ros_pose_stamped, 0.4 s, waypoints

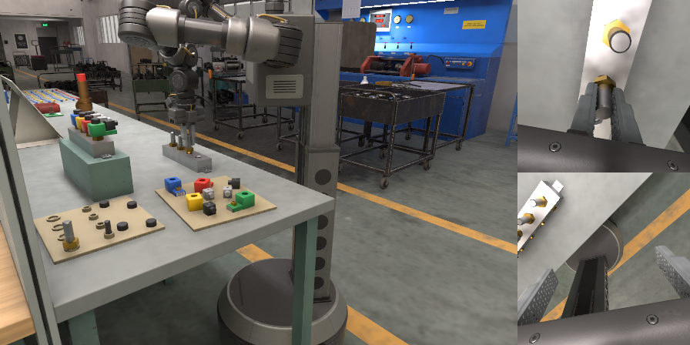R 335 -194 1163, 0 0 -100, 0 -100 0, 110. L 354 55 929, 0 0 -100, -86 -51 0, 16. Base. Camera 269 1306 1253, -12 -94 -33, -99 13 0
right_pose: {position: {x: 0.3345, y: -0.1938, z: 1.1628}, orientation: {x: -1.000, y: 0.000, z: -0.001, w: 0.001}}
right_gripper: {position: 0.1100}
left_pose: {position: {x: 0.3542, y: 0.0545, z: 0.9290}, orientation: {x: 0.870, y: -0.493, z: -0.002, w: 0.001}}
left_gripper: {position: 0.0161}
base: {forward: 0.0000, left: 0.0000, turn_left: 0.000}

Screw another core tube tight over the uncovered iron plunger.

right_pose: {position: {x: 0.3349, y: -0.1934, z: 1.1636}, orientation: {x: -1.000, y: 0.000, z: -0.001, w: 0.001}}
left_pose: {position: {x: 0.3542, y: 0.0545, z: 0.9250}, orientation: {x: 0.692, y: -0.722, z: 0.000, w: 0.000}}
left_gripper: {position: 0.0004}
